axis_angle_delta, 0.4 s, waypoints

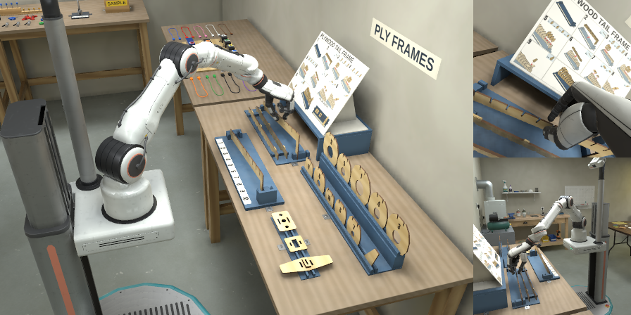R 722 453 90, 10 -1 -99, 99 -9 10, 3, tips 21 49 176, 22 84 178, 8 62 105, -14 57 94, -31 55 84. Base. Camera 101 -1164 1051, 21 80 -56, 97 -26 0

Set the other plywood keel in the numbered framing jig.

position: -0.1 -0.1 -0.3; rotation: -0.77 0.36 0.53 0.1; gripper: 0.4; thumb: 0.0 0.0 0.0; index: 0.0 0.0 0.0; middle: 0.0 0.0 0.0; ring: 0.0 0.1 0.0; little: 0.0 0.0 0.0
base: 0.0 0.0 0.0
